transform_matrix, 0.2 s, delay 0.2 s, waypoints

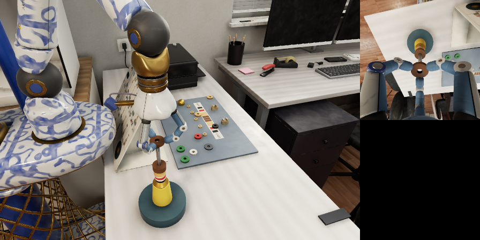R 339 -257 251, -1 0 -100, 63 77 0, 30, tips 0 -24 132, 20 11 132, -19 11 132. Base. Camera 284 -670 607, 21 79 -57, 96 -27 -1
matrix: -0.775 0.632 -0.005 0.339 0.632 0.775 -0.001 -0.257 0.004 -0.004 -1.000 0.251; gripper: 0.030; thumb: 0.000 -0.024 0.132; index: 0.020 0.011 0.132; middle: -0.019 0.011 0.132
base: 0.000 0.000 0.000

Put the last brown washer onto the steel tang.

matrix: -0.779 0.627 -0.004 0.339 0.627 0.779 0.000 -0.256 0.003 -0.002 -1.000 0.220; gripper: 0.016; thumb: 0.000 -0.022 0.131; index: 0.016 0.009 0.129; middle: -0.015 0.009 0.130
base: 0.000 0.000 -0.001
